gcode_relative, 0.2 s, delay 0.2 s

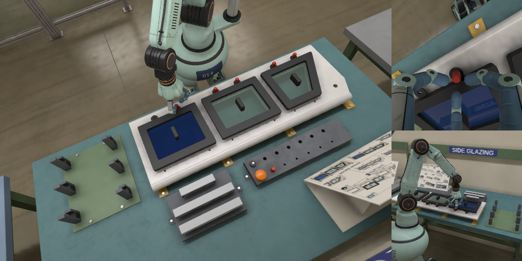R 255 -250 90, 0 0 -100, 88 48 0, 30, tips 0 -23 132, 20 11 132, -20 11 132. Base. Camera 809 -328 866, -46 11 -88, 43 90 -11

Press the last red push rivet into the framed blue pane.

G91 G1 X36.2 Y18.6 Z1.8 A0.0 B0.0 C0.0 S29.7
